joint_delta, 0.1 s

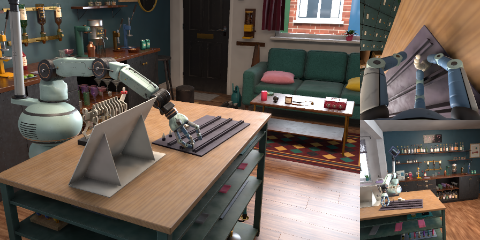R joints 94 78 37 24 27 154, -54 -862 38, 7 -64 -77, -8 76 -64, 45, tips 0 -39 147, 23 13 146, -23 13 146. Torso joints 307. Base. Camera -1505 -1522 683, 85 42 -32, 45 -89 0

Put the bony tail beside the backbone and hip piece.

R500500500500500500492t500500500i495497501m505497501 B500500500
